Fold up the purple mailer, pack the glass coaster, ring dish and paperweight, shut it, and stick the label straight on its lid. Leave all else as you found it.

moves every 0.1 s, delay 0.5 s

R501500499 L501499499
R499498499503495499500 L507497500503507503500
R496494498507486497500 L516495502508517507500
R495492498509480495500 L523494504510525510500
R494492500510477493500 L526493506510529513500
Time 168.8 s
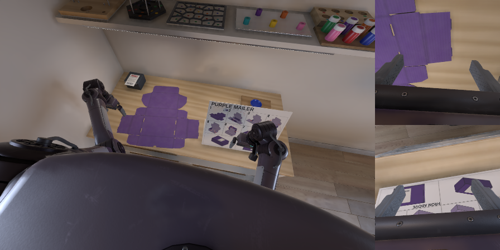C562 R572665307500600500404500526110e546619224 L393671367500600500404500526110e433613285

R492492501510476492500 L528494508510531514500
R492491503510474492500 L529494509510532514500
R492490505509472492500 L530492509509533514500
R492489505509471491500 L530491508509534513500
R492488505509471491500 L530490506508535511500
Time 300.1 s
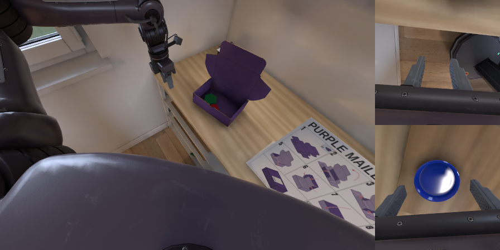C562 R695647266500600500445500416106e631549236 L481610365510599497556492418040e416523321

hold
hold
hold
hold
hold
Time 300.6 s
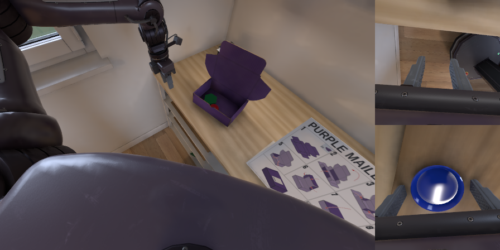C562 R696652266500600500446500416103e630553239 L481610365510599497556492418040e416523321

R498483500
R497468504
R486466519
R473473535
R465482544500499500500
R461490546500497500500
R459493545500493500500
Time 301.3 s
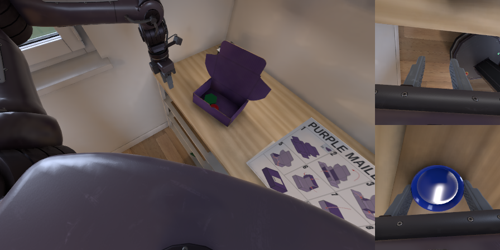C562 R695649266500600500446500416079e630552238 L480610365510599497556492418040e416523321

R457493544500489500500
R455492542500486500500e496492519
R454492542500485500500
R455492541500485500500
R455493541500485501500
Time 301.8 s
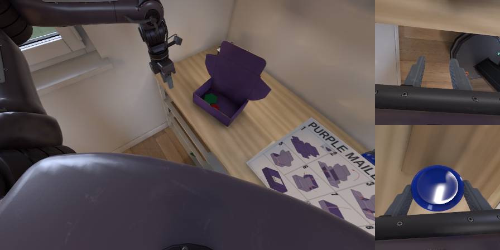C562 R682637285500600500448500415079e631545236 L481610365510599497556492418040e417523321

R455493542500485501500
R455493541500485500500
R454492541500485500500
R454492539500485500500
R450492534501486500500e480495534
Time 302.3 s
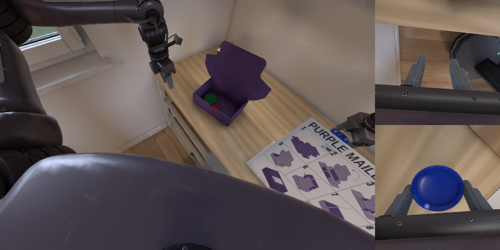C562 R658634309501600500471500404079e629541245 L481610364510599497556492418040e417523321

R446491526501488500500e483494526
R442490512501491500500e488489516
R440492496500494500500e494490507
R442493484500496500500e498491501
R444493477500499501500e499487498
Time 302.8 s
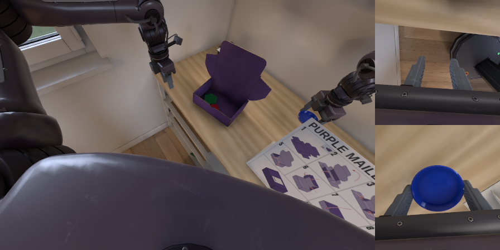C562 R634630333500600499500499400079e622540263 L481610364510599497556492418040e417523321

R444494475500502501500
R443495480500506501500e492493509
R443498496500515500500e480493524
R444500513500524500500e470500536
R452503531499533501500e463508541
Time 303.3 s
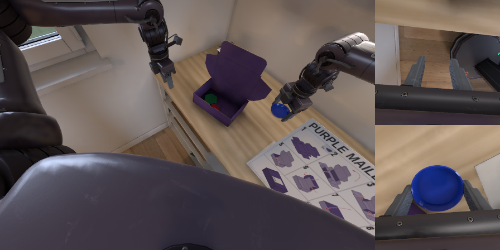C562 R602626337501600500516500401079e618534268 L481610364510599497556492418040e417523320

R462505543500538501500e455505541
R471506543500536500500e455506535
R477505538500531500500e459511528
R483503528501523501500
R489501519501516500500
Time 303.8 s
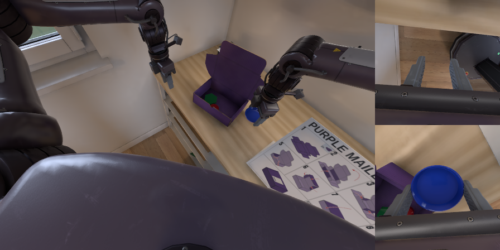C562 R571625333501600500494501400079e611530276 L481610364510599497556492418040e417523321

R496500509501509500500
hold
hold
hold
hold
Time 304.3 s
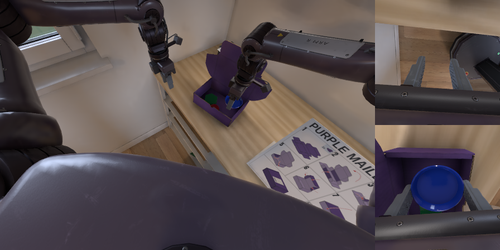C562 R555628354500600499438499422079e590535292 L481610364510599497556492418040e417523320

hold
R501499498
R503499498
hold
hold
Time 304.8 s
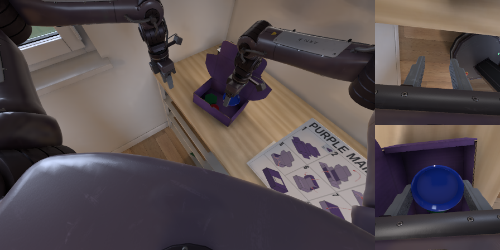C562 R554628357500600500432500427079e587536294 L481610364510599497556492418040e417523320

hold
R502511500
R503523501
R504534502
R504539502
R502537501
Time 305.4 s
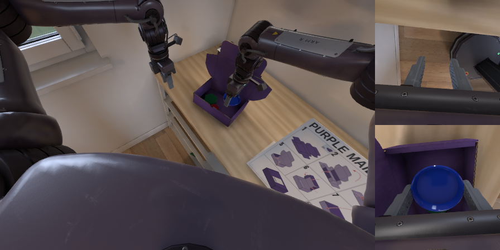C562 R555628357500600500432500427079e588536294 L481610364510599497556492418040e417523320

R501530500
R501520499
R501512498500500500515
R501506498
hold
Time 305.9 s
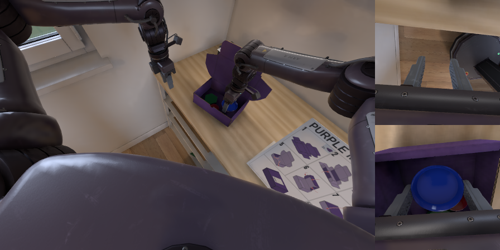C562 R556645358500600500432500427079e585544295 L481610364510599497556492418040e417523320

R500500498
hold
hold
hold
hold
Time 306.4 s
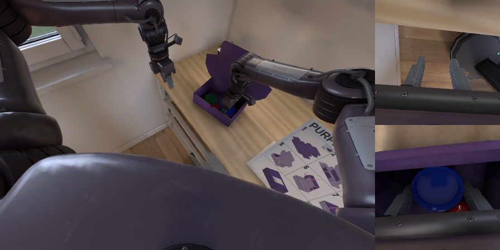C562 R556653359500600500432500427083e582551297 L481610364510599497556492418040e417523320

R500483497 L503494500502506499500
R498466496500499500460e505478500 L505488503504513498500
R497452494501498500460 L505482508506516498500
R496445491501494500460 L505481511506516499500
R494449487501480499500 L504484511505513499500e507489501
R492460482501466499461 L502491508504509499500
R491468478501461499500 L500495505502505500500
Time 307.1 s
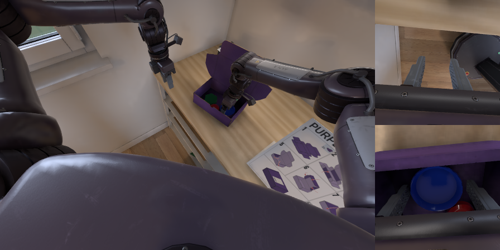C562 R556651358500600500432500427094e583549296 L481609364511599498553493416040e417522320

R492474474501460498500 L500499500
R494477474502460498500
R498478476502460499500
R504479480501461498500e509479486
R509480484501461498500e508479485
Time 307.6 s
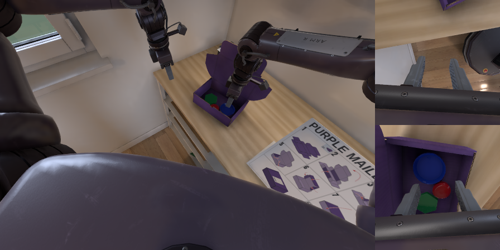C562 R553625353501600502457502410054e590531292 L483601370514599504530500404040e418518319

R511482488502460498500e509482484
R512483490502460497500 L500499499
R512485493502465497500
R512488497502470498500
R510491499501477498500
